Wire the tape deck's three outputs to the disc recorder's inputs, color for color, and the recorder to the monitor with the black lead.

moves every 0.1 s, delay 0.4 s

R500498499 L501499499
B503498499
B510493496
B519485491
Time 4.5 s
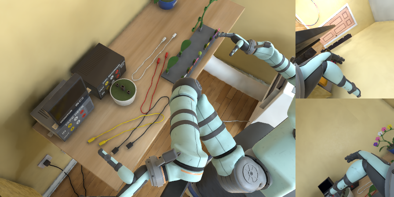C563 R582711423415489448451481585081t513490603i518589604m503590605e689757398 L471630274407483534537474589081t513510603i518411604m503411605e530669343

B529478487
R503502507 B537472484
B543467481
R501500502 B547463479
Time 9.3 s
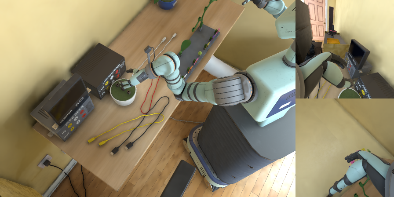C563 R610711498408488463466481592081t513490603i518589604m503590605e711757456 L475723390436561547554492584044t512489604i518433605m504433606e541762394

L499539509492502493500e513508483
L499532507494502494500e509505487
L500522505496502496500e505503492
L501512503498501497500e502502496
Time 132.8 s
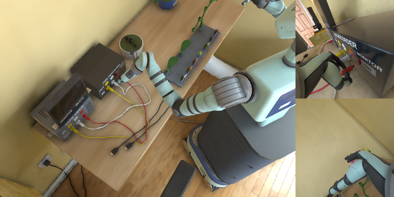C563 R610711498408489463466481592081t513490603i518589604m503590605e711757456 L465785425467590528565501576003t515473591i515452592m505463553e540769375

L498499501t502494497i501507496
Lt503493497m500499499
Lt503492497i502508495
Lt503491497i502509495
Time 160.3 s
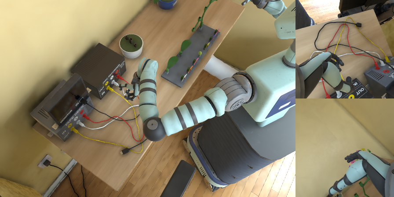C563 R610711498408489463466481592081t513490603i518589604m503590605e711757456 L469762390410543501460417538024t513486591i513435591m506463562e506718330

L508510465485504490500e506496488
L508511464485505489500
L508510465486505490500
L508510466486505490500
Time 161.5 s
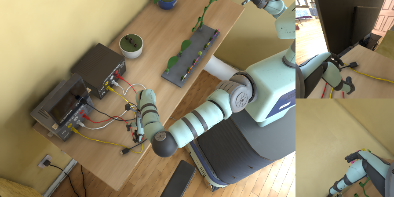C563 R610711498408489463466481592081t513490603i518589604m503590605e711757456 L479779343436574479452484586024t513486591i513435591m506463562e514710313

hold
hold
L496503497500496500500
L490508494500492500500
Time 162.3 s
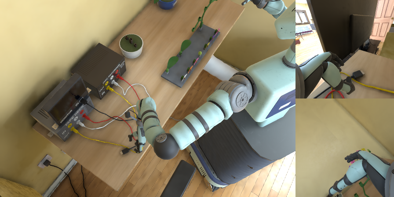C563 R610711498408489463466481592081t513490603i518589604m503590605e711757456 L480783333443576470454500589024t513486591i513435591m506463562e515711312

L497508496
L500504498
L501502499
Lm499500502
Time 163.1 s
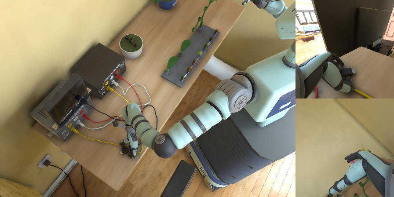C563 R610711498408488463466481592081t513490603i518589604m503590605e711757456 L472792329450577459437500578024t513486591i513435591m506463561e515722316

Lt500495500i500505501m500500502
hold
Li500505500
Lt500498500i501505500
Li501506500
Lt500497500i500505500
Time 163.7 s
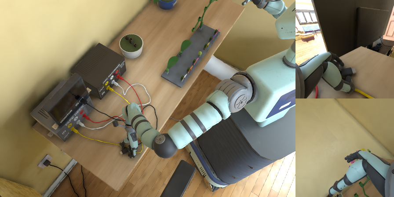C563 R610711498408488463466481592081t513490603i518589604m503590605e711757456 L472792329450577460437500578021t514484590i514438591m505464561e515722316

Lt500501500i501505500
Li501505500
Li501505500
Li501505500
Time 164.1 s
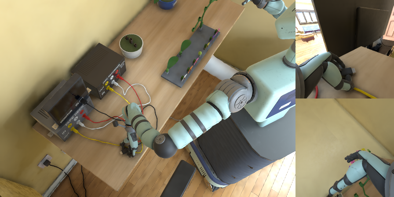C563 R610711498408488463466481592081t513490603i518589604m503590605e711757456 L472792329450577460437500578016t514482591i514444592m505464561e515722316

Li500505500
Lt500498499i500502499
Lt500493498i500505497m501500500
Lt500489497i501508495m500500498
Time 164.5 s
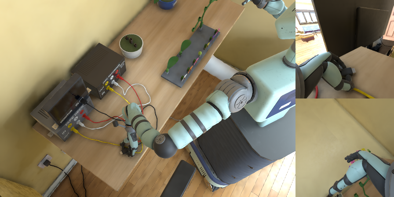C563 R610711498408488463466481592081t513490603i518589604m503590605e711757456 L472792329450577460437500578013t514482591i515449592m505464561e515722316

Lt500489497i502509495
Lt500490496i502511494m500500497
L501497499t500490496m500500497
L500493499t500490495i503513493
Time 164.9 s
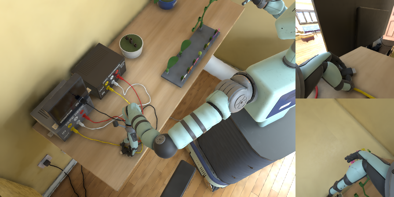C563 R610711498408488463466481592081t513490603i518589604m503590605e711757456 L472792329450577460437500578011t514482591i515452592m505463561e515722316

L500485499t499492495i502512494m500500497
L501477499t499495497i502509496
L502477500t499496497m500500498
L502482500m500499498
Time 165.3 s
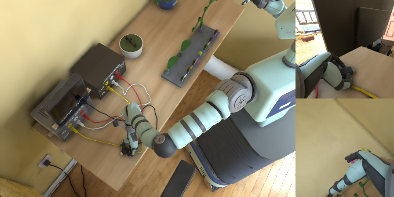C563 R610711498408489463466481592081t513490603i518589604m503590605e711757456 L472792329450577460437500578009t515479592i515450593m505463558e515722316

L501489500
hold
hold
hold
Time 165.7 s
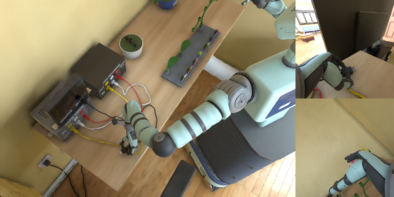C563 R610711498408489463466481592081t513490603i518589604m503590605e711757456 L472785329450577460437500578009t515478592i515449593m505463555e514714315

hold
hold
L504496504500501500500
L506494510501503500500
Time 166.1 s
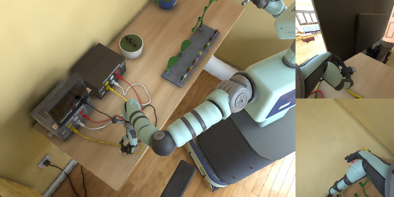C563 R610711498408489463466481592081t513490603i518589604m503590605e711757456 L472782329450577459437500578010t515478592i515449594m505462553e513712315

L509491520501506500500
L513487528500509500500e492490511
L517484536500511500500t500496497e490488515
L518483541501512500500t500495497i501510495e489489520
L517484543501513500500t500494496i501511494
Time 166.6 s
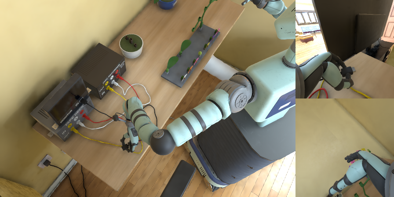C563 R610711498408489463466481592081t513490603i518589604m503590605e711757456 L474781332449577462440500580010t515478592i515449594m505462553e513710316

L516485544500514500500t500493496i502512494
Re500499500 L514486545500515499500t500491495i503513493m500500499e486495530
L511488546501515499500i503514493e488497532
L509489547501515500500i501514492e488501532
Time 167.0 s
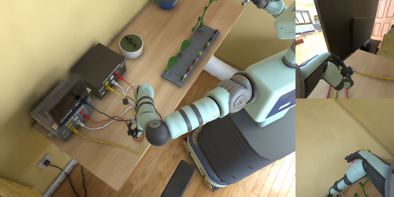C563 R610711498408489463466481592081t513490603i518589604m503590605e711757456 L481775349443577472455499589010t515478592i515449593m505462553e508705323

Re498501500 L507491547501516500500e490505534
L505493548501516499500e491504533
L503494548501516499500e493504536
L502497547500517500500e495507536
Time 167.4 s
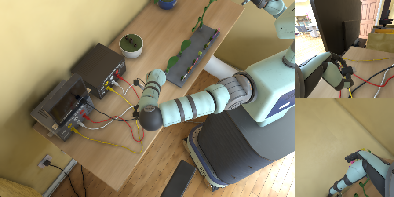C563 R610711498408489463466481592081t513490603i518589604m503590605e711757456 L486770370438577485476499597009t515478592i517450594m505462553e503703335

L499497548500518500500e497507534
L496500547501517500500i502513493e498508529
L492503546501517499500i503514492e500510526
L489506545501518499500e501511522
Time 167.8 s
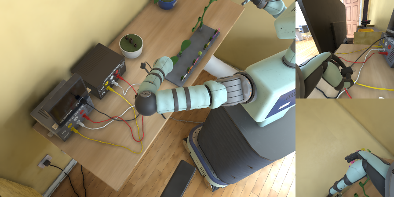C563 R610711498408489463466481592081t513490603i518589604m503590605e711757456 L487768391437578501501499600010t516478592i515450594m505462552e499705350

L487507542501517500500e502515517
L486508535501515500500e503519512
L487507528501512500500
L491504518501507500500
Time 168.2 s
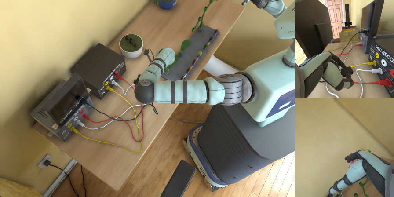C563 R610711498408489463466481592081t513490603i518589604m503590605e711757456 L485769413440578517527500596010t516478592i515450594m505462552e498708364

L494502509501504500500
L498500503t500492495i503512493
L500499500t500495497i502510495
Lt499496497i500509495
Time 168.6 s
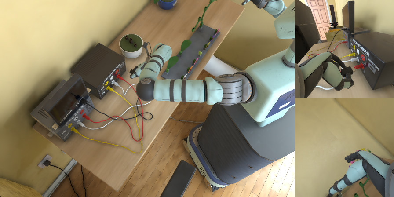C563 R610711498408489463466481592081t513490603i518589604m503590605e711757456 L479773428445578528545499589010t516478592i515450594m505462552e499715370

Lm500500501
Lt500496497
L500498500i502509496
L495499503501499499500
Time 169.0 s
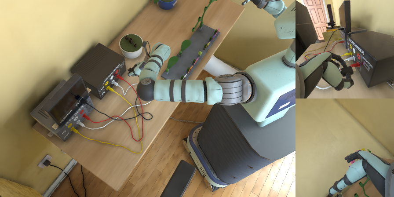C563 R610711498408489463466481592081t513490603i518589604m503590605e711757456 L478773430446578530547499588009t516478592i517450594m505462552e500716371

L491499505501498498500
L489499506501498498500
L489499507501499498500
L491499506
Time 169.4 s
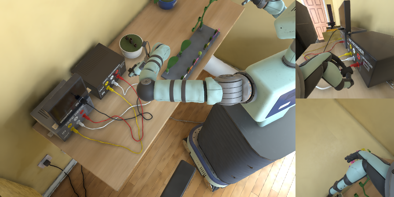C563 R610711498408489463466481592081t513490603i518589604m503590605e711757456 L478774431446578531547498588010t516478592i515449594m505462553e500716371

L494498504
L496498502
L497498502
L498498502
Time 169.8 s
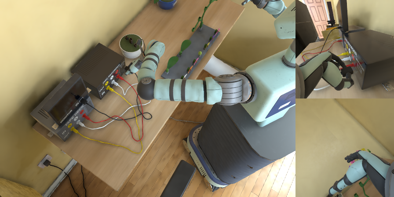C563 R610711498408489463466481592081t513490603i518589604m503590605e711757456 L473774434448580530545496589010t516478592i515449594m505462553e500717373

L498498501
Li501510495
Lt500495497i502511494
Lt500493497i502512494
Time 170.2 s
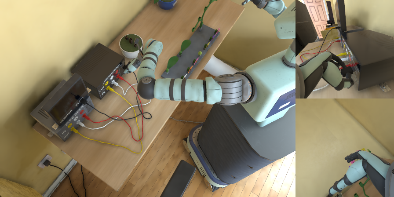C563 R610711498408489463466481592081t513490603i518589604m503590605e711757456 L471774435448580530545496589009t516478592i515449594m505462553e500718374

Lt500492496i503513493m500500499
Lt500491495i502514492
hold
L501499499i497514492
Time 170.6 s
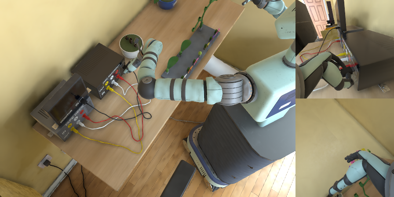C563 R610711498408488463466481592081t513490603i518589604m503590605e711757456 L471774436448580530545496589009t516478592i515449593m505462553e500718374

L504499497
L507499494t501493496i501512493
L508498493t500496497i501509495
L507498495
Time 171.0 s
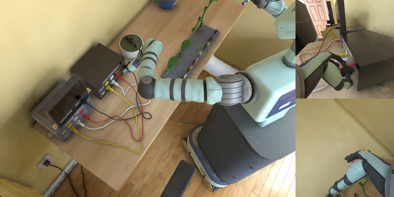C563 R610711498408488463466481592081t513490603i518589604m503590605e711757456 L470774436447579530545496589009t515478592i517449593m505462552e500718374

L505498497i501509496m500500501
hold
hold
hold
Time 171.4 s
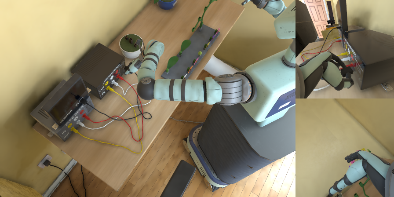C563 R610711498408489463466481592081t513490603i518589604m503590605e711757456 L473774434447579531545496589009t516478592i515449593m505462552e500717373

L501498500501504503500
L500498501501509505500
L499499501500511506500
L497499502500509505500
L496498503500505503500
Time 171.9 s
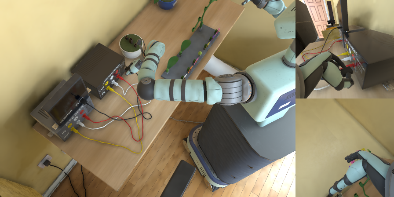C563 R610711498408489463466481592081t513490603i518589604m503590605e711757456 L473774433448580530545496589009t516478592i515449594m505462553e500717372

L495498503
L496498503
L497498502
L498498501
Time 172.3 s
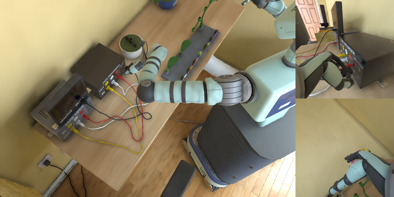C563 R610711498408489463466481592081t513490603i518589604m503590605e711757456 L473774434446575538557499582009t516478592i515449594m505462553e500717369

L498498501i502510495
L498499501t500495497i502511494
Li502512494
Lt501494497i503513493m500500499
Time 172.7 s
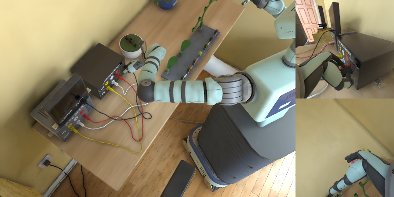C563 R610711498408489463466481592081t513490603i518589604m503590605e711757456 L471774436446575539558500581009t516478592i515449594m505462553e500718370

Lt501493496i503514492
Lt501492496
Lt502488495i501518489
Lt503482490i503523483m500500501
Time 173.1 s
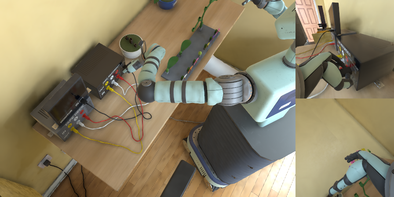C563 R610711498408488463466481592081t513490603i518589604m503590605e711757456 L470774436446575539558500581009t515478591i515449594m505462553e500718370

Lt503480489i504524481
L499499502
L498499503i505524482
L497499504m500500499
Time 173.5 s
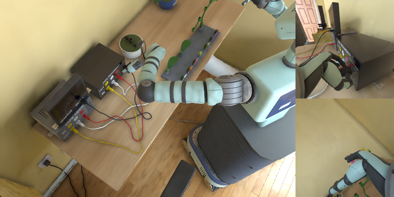C563 R610711498408489463466481592081t513490603i518589604m503590605e711757456 L470774436446575539558500581009t514477591i516449594m505462552e500718370

L496499505
L495500506
L495500506
L494499507
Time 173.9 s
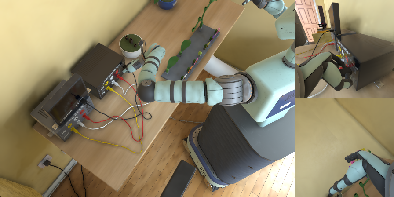C563 R610711497408488463466481592081t513490603i518589604m503590605e711757456 L470774436446575539558500581009t514477592i515449594m505462553e500718371

L494498507
L494499507
L495498506
hold
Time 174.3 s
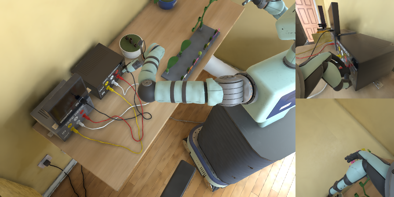C563 R610711497408488463466481592081t513490603i518589604m503590605e711757456 L469774437446575539558500581008t512476591i515448594m505462552e500718371

hold
hold
hold
hold
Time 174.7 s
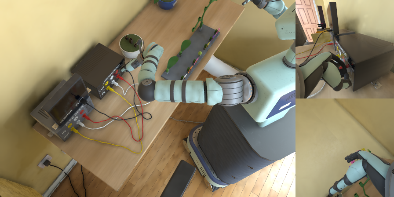C563 R610711498408489463466481592081t513490603i518589604m503590605e711757456 L468774438446575539559500581008t511476591i515448594m505462552e500718372

hold
L500497501
L504498499t505484491i505523484
L508499496500500500500t504486492i504521486
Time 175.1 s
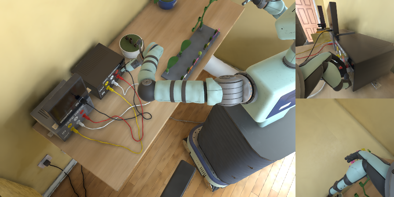C563 R610711497408489463466481592081t513490603i518589604m503590605e711757456 L468774438446575539559500581008t511476591i515448594m505462552e500718372

L513500493500501500500t502487493i504519488
L519504493499505499500t500491495i503515491
L523509495498509498500t500496497i502511495
L525513498498511498500
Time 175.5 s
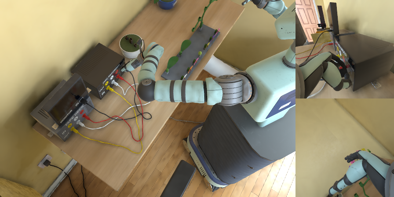C563 R610711498408489463466481592081t513490603i518589604m503590605e711757456 L469774438446574539559500581009t513477591i515448594m505462552e500718372

L527516500497512497500t499495496i502512494
L528516501497513497500t499496497i501510495
L526516501497513497500
L520515500498510497500t499497497
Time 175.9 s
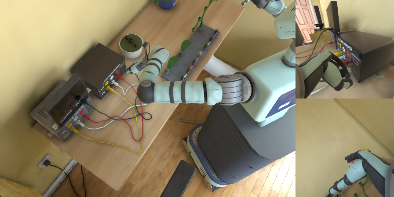C563 R610711498408489463466481592081t513490603i518589604m503590605e711757456 L476777436450576542565500576009t514477592i515449594m505462552e500718369

L513512499499507498500
L507511499
L503510499i502509495m500500501
L500507499
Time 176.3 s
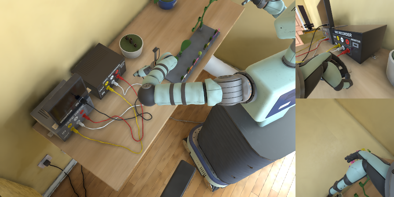C563 R610711498408489463466481592081t513490603i518589604m503590605e711757456 L488785437462580547578501563009t514477592i515449594m505462552e501722368

L500504500
L501501500
hold
Lt500495497i502510495
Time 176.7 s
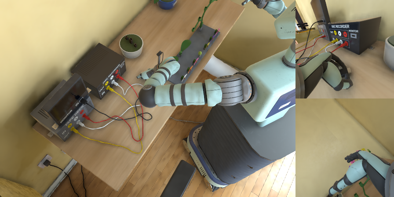C563 R610711498408489463466481592081t513490603i518589604m503590605e711757456 L492790436466581548582500558009t513478591i515449594m505462553e502724368

Lt500494497i502511495
L500500499t500495498i501509496
L500501499t500498499i500503499
L500502499t500501500i499499500
